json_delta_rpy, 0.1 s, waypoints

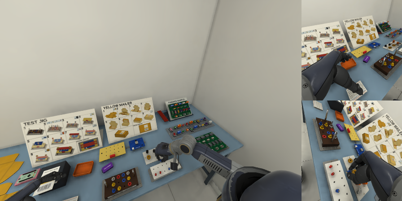R 402 -201 96, 1 0 -100, 74 67 1, 0, tips 15 36 124, 16 56 126, 7 44 65, -10 41 58, -22 41 53. L 412 303 147, 0 -56 -83, -94 29 -19, 96, tips 15 12 123, 21 -106 124, 4 -106 125, -13 -107 122, -28 -104 102. Base. Camera 116 -31 715, 80 -30 -53, -35 -94 0

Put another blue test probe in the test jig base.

{"right": {"position": {"x": 11.4, "y": 59.7, "z": 30.0}, "rotation": {"roll": 0.1, "pitch": 0.1, "yaw": -4.8}, "grip": 0.01, "thumb": {"thumb_x": 0.8, "thumb_y": 6.8, "thumb_z": -2.0}, "index": {"index_x": 1.0, "index_y": -7.3, "index_z": -2.1}, "middle": {"middle_x": -0.1, "middle_y": -0.7, "middle_z": 0.9}, "ring": {"ring_x": 0.0, "ring_y": 0.5, "ring_z": -0.4}, "little": {"little_x": 0.8, "little_y": -0.6, "little_z": 0.2}}, "left": {"position": {"x": 0.3, "y": 0.8, "z": -0.3}, "rotation": {"roll": 0.3, "pitch": -0.2, "yaw": 0.2}}, "base": {"forward": -0.3, "left": 0.4, "turn_left": 0.0}}
